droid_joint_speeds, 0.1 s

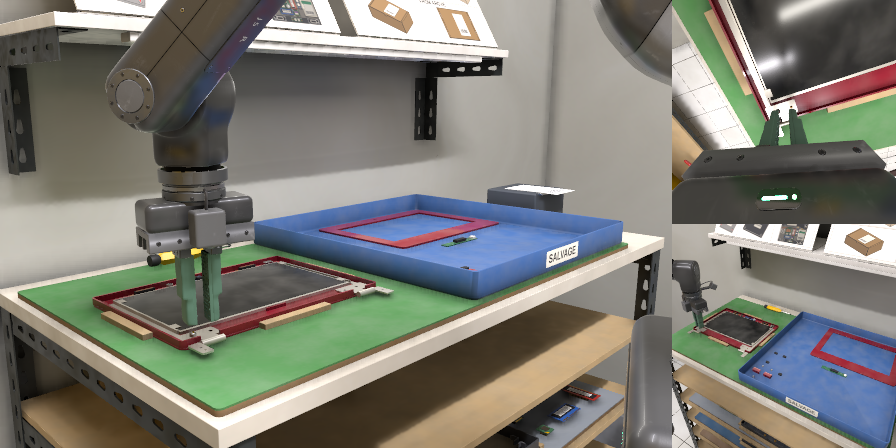R joints -8 50 84 -1 45 42, 586 4 841, 0 -1 -100, -55 -83 1, 13. Torso joints 462. Base. Camera 179 532 1064, 42 -89 -20, -91 -42 0

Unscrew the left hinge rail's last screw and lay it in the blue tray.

[-0.02, 0.02, -0.03, -0.01, -0.01, 0.12, 0.88, 0.000, 0.000, 0.000, 0.00]
